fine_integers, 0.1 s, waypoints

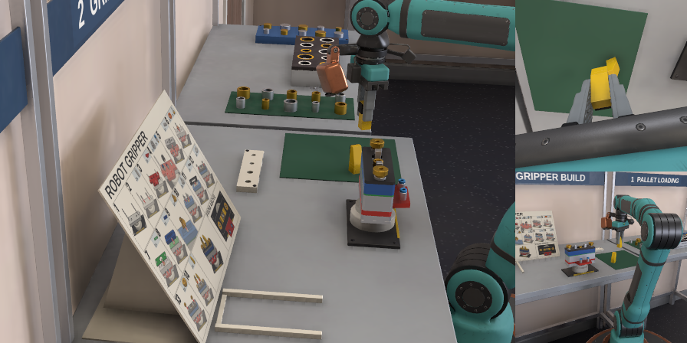R 322 -158 132, 0 0 -100, -17 99 0, 21. Camera 729 1506 798, -9 -90 -43, -100 9 3
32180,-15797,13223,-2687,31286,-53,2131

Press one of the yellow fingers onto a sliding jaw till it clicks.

32492,-12249,16251,-6216,30803,82,0
